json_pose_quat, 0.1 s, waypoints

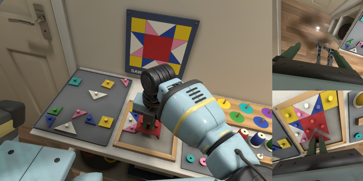R 396 -404 60, -1 1 -100, -18 -98 -1, 10. L 421 223 241, 0 0 -100, 0 -100 0, 110. Camera 29 -382 579, 71 6 -70, 14 -99 6
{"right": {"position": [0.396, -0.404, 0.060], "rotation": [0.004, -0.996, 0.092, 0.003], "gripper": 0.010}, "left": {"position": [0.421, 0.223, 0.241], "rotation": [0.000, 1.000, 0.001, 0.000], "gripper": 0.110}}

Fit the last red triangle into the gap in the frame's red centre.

{"right": {"position": [0.397, -0.405, 0.033], "rotation": [0.003, -0.996, 0.092, 0.003], "gripper": 0.000}, "left": {"position": [0.421, 0.222, 0.241]}}
